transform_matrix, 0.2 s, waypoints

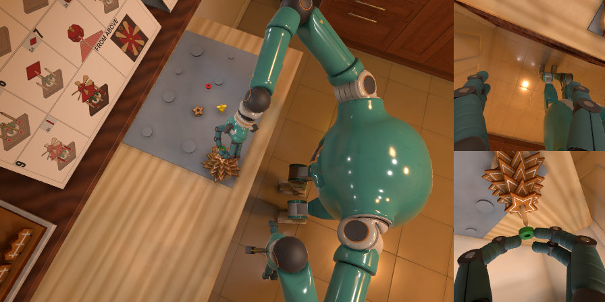R 503 2 209, 41 42 -81, -53 83 17, 15, tips 0 -20 129, 12 14 131, -12 11 130. L 325 296 229, 1 1 -100, 0 -100 -1, 126, tips 0 75 145, 12 -74 147, -12 -74 147. Base. Camera 468 273 1058, 1 -31 -95, -100 -10 2
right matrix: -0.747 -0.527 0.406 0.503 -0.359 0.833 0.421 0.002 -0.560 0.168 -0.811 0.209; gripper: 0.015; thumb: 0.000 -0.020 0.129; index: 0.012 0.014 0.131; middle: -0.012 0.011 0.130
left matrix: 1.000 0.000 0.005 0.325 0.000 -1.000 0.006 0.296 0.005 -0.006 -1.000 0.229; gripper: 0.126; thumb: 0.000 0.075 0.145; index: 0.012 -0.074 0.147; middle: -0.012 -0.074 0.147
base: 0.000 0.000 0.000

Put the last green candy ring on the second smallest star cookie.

right matrix: -0.746 -0.527 0.406 0.502 -0.359 0.833 0.421 0.003 -0.560 0.168 -0.811 0.197; gripper: 0.000; thumb: 0.000 -0.018 0.128; index: 0.012 0.009 0.129
